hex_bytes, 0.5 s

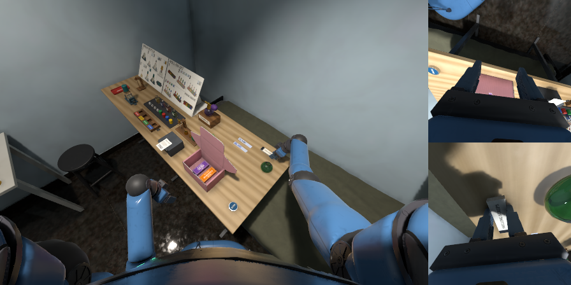R 376 838 546, -24 94 25, -72 0 -70, 29. L -217 721 252, 16 97 20, -79 0 62, 70. Base. Head -2 52. Camera 854, 0 79 61, 100 0 0

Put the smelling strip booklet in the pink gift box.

74B80861D800800800CED800800800800800800416800800800800800
